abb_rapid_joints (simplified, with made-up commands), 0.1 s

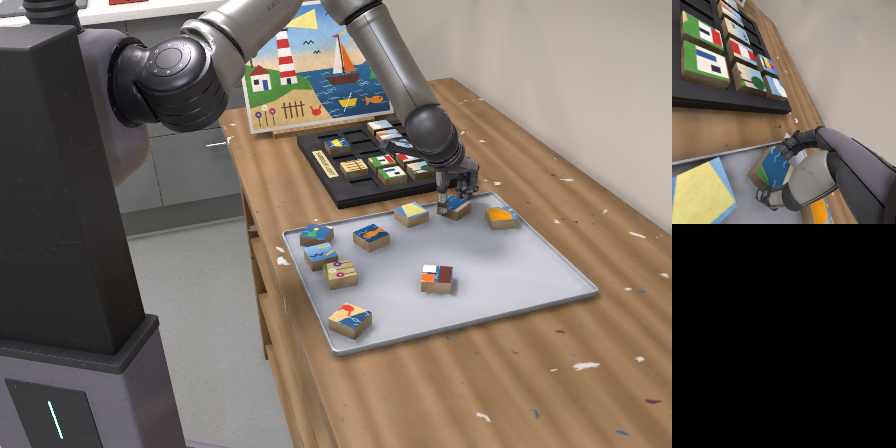R joints 120 22 -51 111 -55 48 52, 344 -497 25, 0 0 -100, 89 -45 0, 45, tips 13 10 105, 20 68 105, 6 68 105, -8 34 55. Torso joints 749. Base. Camera -721 -599 610, 83 25 -51, 26 -96 -5
MoveAbsJ [120.3,22.3,-51.5,110.5,-55.0,47.9,52.2], v10, fine, tool0;
g_MoveTo 44.8;
Set_thumb [12.8,10.4,104.7];
Set_index [20.3,67.7,105.1];
Set_middle [5.7,67.9,105.3];
Set_ring [-8.1,33.9,55.1];
Set_torso [748.6];
Set_base [0.0,0.0,0.0];

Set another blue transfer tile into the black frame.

g_MoveTo 27.0;
Set_thumb [12.8,14.4,104.7];
Set_index [20.3,63.7,105.1];
Set_middle [5.7,63.9,105.4];
Set_ring [-8.2,33.6,54.7];
